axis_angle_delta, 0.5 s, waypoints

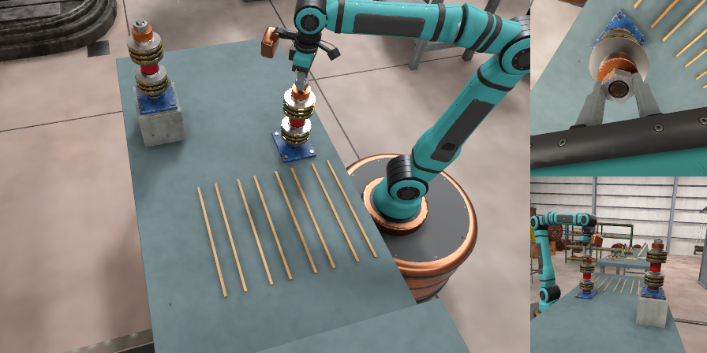R 448 -180 285, 0 0 -100, 58 81 0, 35. Camera 890 746 1111, -22 -58 -79, -95 30 4

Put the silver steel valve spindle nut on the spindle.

position: 0.0 0.0 -0.3; rotation: 0.00 0.00 -1.00 68.1; gripper: 2.0
